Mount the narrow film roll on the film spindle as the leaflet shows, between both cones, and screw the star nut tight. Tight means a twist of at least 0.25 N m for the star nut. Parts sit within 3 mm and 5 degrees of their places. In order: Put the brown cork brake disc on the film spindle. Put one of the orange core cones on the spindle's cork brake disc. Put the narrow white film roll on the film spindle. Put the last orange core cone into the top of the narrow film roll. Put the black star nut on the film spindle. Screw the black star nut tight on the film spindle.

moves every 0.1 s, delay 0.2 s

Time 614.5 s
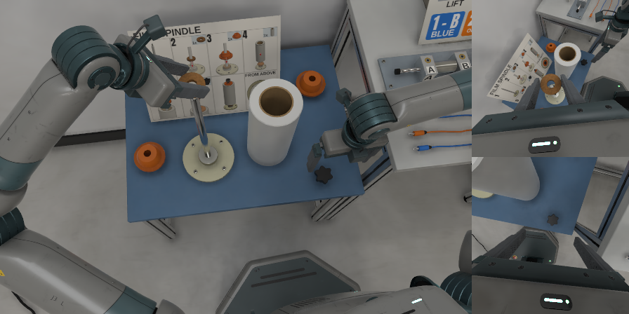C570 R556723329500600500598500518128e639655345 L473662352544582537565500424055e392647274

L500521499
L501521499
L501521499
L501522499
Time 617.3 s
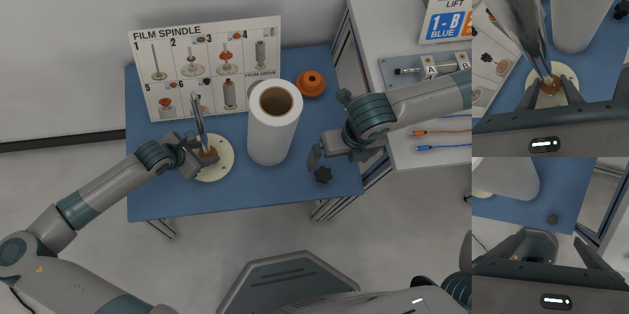C570 R556723329500600500598500518128e639655345 L473763352544582537565500424054e386693266

hold
hold
hold
L497497498
L493493494
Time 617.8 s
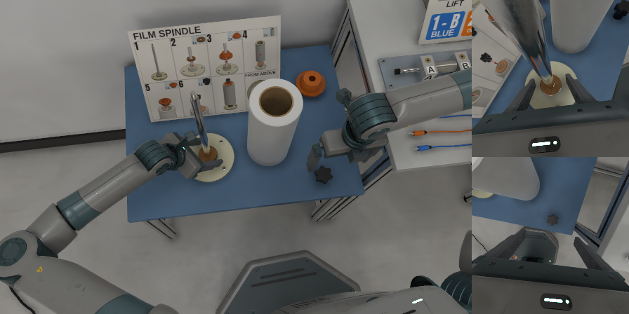C570 R556723329500600500598500518128e639655345 L473763352544582537565499424080e386693266

L486488488
L480483482
L479481481
L482484483
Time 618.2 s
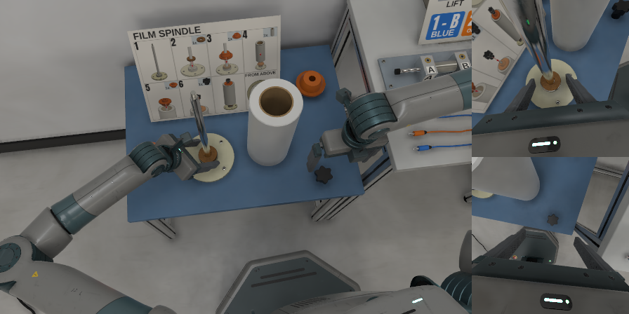C570 R556723329500600500598500518128e639655345 L469760348544582537565499424080e384691260

L488489489
L494495494
hold
hold
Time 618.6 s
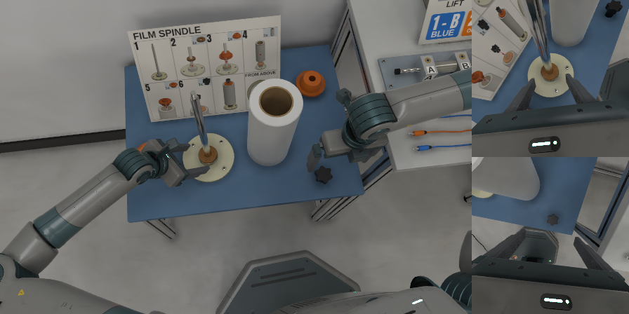C570 R556723329500600500598500518128e639655345 L463756344544582537565500424080e381688254

L501499499
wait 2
L494494500500500500540
L486488502500501500540
L474483504500501500521
L464481505
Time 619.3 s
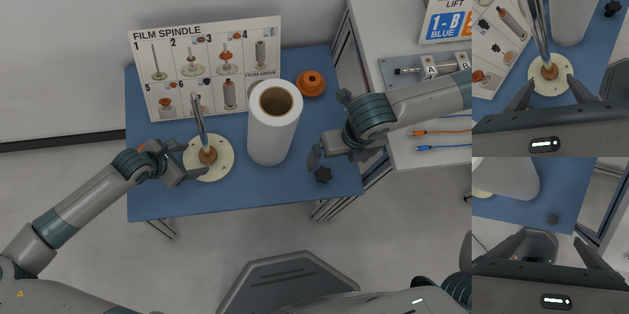C570 R556723329500600500598500518128e639655345 L462755344544582537565499424116e381687252

L456484506
L450489505500501501500
L447495504
L446499503e496494485
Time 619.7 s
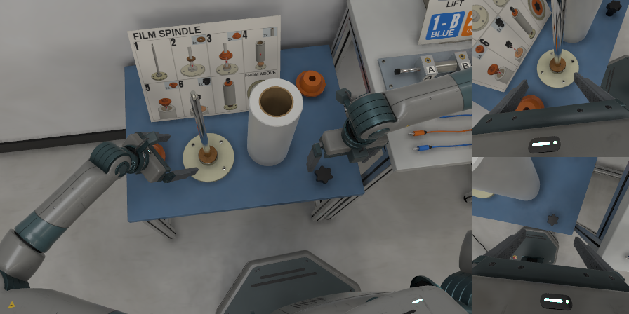C570 R556723329500600500598500518128e639655345 L449749346544582536564499423122e379684246

L452503502501500500500
L460505502501500500500
L474508502
L484510502
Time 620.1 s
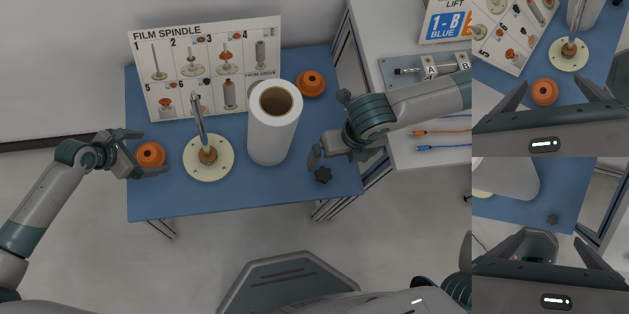C570 R556723329500600500598500518128e639655345 L432749347545582536563499423122e378682242

L493508501500500501500
hold
hold
hold
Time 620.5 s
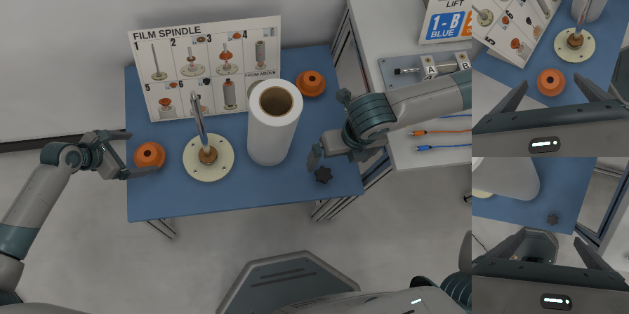C570 R556723329500600500598500518128e639655345 L424753348545582536563500422122e378683241

L503506501
L504514503
L506523504
L507528505
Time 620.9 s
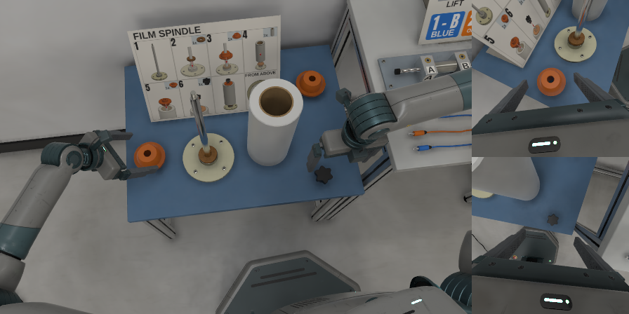C570 R556723329500600500598500518128e639655344 L424754348544582536563500422122e378684241

L507528505
L507524504
L506518503
L504514502
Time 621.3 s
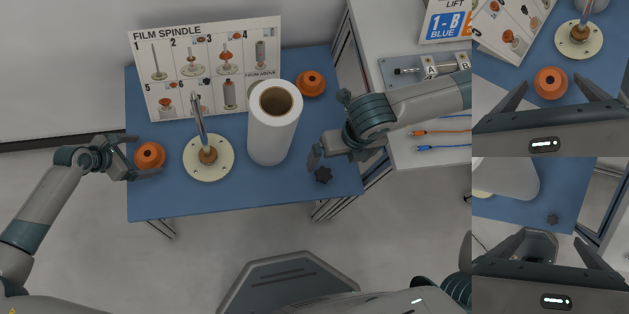C570 R556723329500600500598500518128e639655345 L427765350545582536563500422122e379688245

L502508501
hold
hold
hold
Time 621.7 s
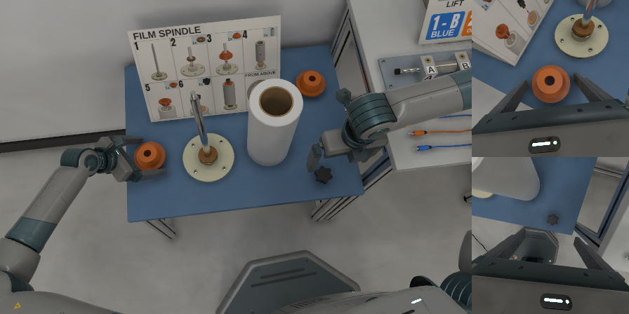C570 R556723329500600500598500518128e639655345 L428769351544582536563500422122e380690247

L501499499500500500466
hold
hold
hold
hold
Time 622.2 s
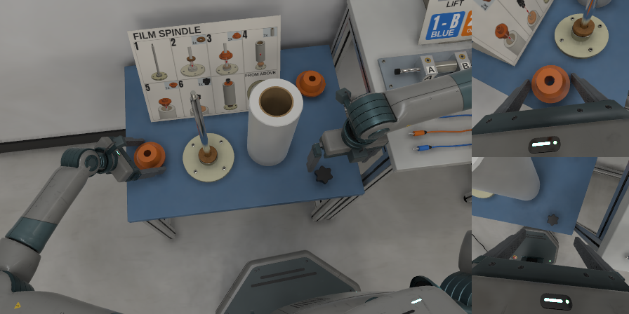C570 R556723329500600500598500518128e639655344 L428769351544582536563500422095e380690246

hold
L501498499500500500490
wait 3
L501490500
L501480500
L502465500e498486500
L502453500
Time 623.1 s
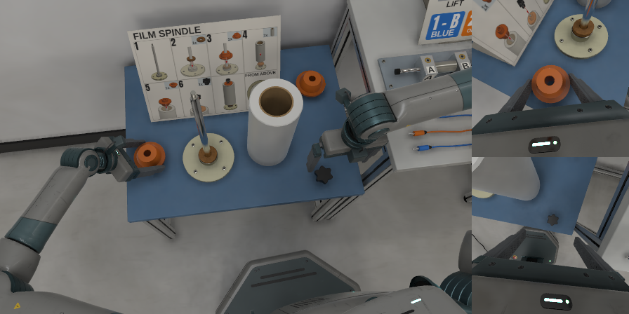C570 R556723329500600500598500518128e639655345 L428767351544582536563500422095e379689246

L503443500
L504438499
L506435500500501500500
L507435500
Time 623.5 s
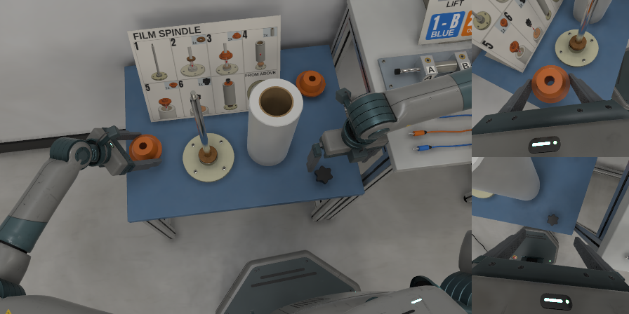C570 R556723329500600500598500518128e639655345 L429749351544582536563500422095e378683244

L508435500e500480506
L509435501
L511435501
L513435501
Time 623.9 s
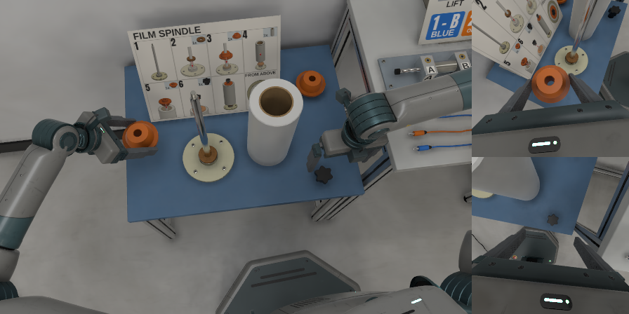C570 R556723329500600500598500518128e639655345 L431726351544582536563500422095e378676245

L514436501500501500500
L516436501e505479517
L517437501e506476518
L519437501500501500500
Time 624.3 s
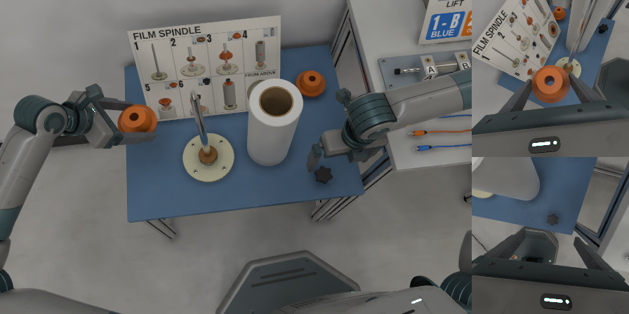C570 R556723329500600500598500518128e639655345 L435706352545582535562500422095e379671249

L521438500
L524439500
L527440500500501500500
L530442500
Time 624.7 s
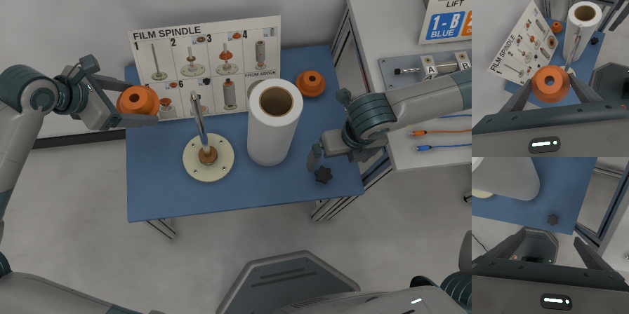C570 R556723329500600500598500518128e639655345 L442681352545582535562500421095e382661257

L534447499501502500500e516472526
L537454498e516473523
L539466498e515478521
L539477498500501499500e514483520
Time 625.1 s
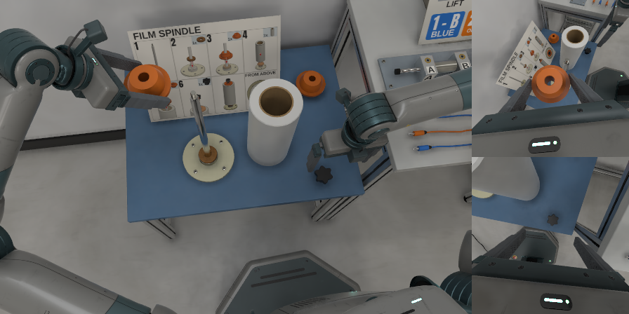C570 R556723329500600500598500518128e639655345 L453662352545582534560500420095e387651266

L539491498e512490518
L537500498500502499500e509495514
L531507497e507500512
L522509497500501500500
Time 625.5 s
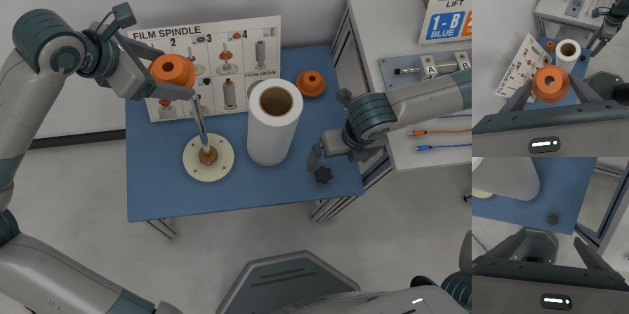C570 R556723329500600500598500518128e639655345 L466657352546582534560500420095e391646271

L513507498
hold
hold
hold
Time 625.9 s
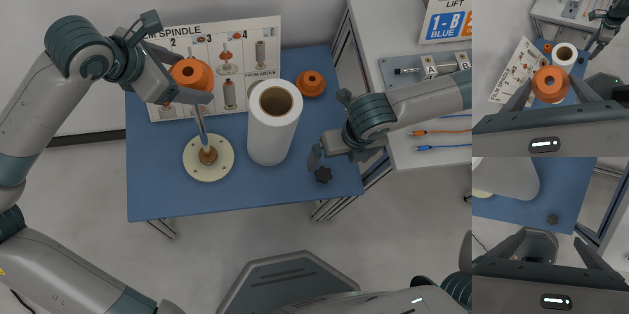C570 R556723329500600500598500518128e639655345 L473660352546582533559500419095e392646274

hold
hold
L500498498
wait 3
L501506499
L501514499
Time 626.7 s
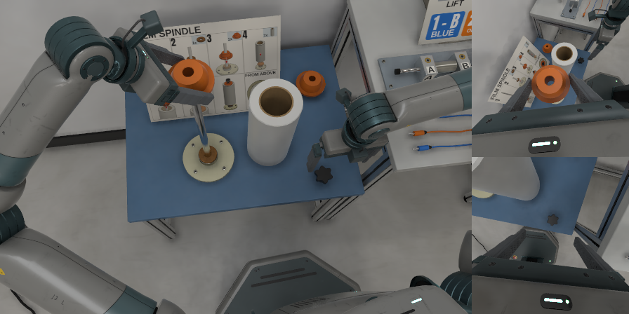C570 R556723329500600500598500518128e639655344 L473660352546582533559500419095e392646274

L500520499
L500521498
L501521498
L501520498
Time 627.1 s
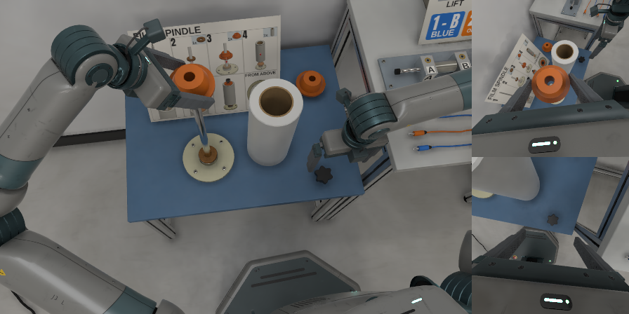C570 R556723329500600500598500518128e639655344 L473667352546582533559500419095e391650273

L501521499
L500523499
L501533499e495515496
L501543499e493518493
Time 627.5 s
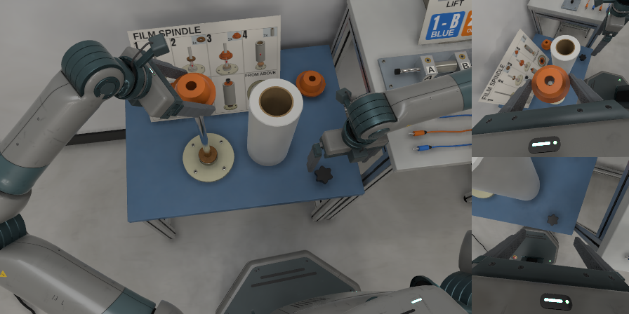C570 R556723329500600500598500518128e639655344 L473675352546582533559500419095e389654272

L501552499
L501556499
L501558499
L500558498
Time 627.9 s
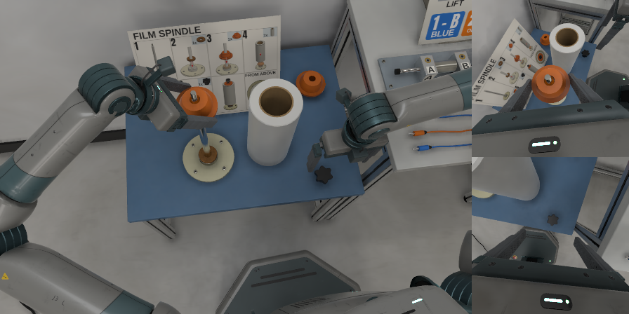C570 R556723329500600500598500518128e639655345 L473693352546582533559500419095e387662269

L501558498e495525493
L501558499
L501557499
L500557499
